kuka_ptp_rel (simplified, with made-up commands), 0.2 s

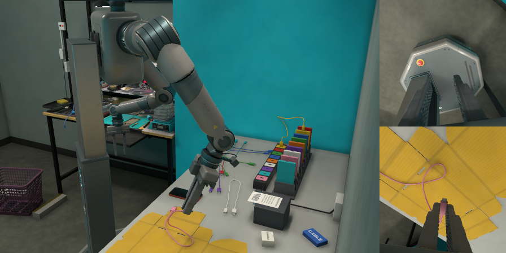R joints 49 105 -109 99 95 -55 1, 66 -701 974, -39 10 -91, -22 -97 -1, 12. L joints 40 -11 142 112 151 81 124, 85 328 736, -4 -23 -97, 99 -16 0, 40. Torso joints 938. Base. Camera -315 -1580 1605, 38 86 -35, 91 -41 0

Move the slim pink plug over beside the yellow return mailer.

R: PTP_REL {A1 -1.76, A2 -4.61, A3 -5.48, A4 -4.03, A5 -1.53, A6 10.77, A7 -4.87}
R: GRIP(0.0)
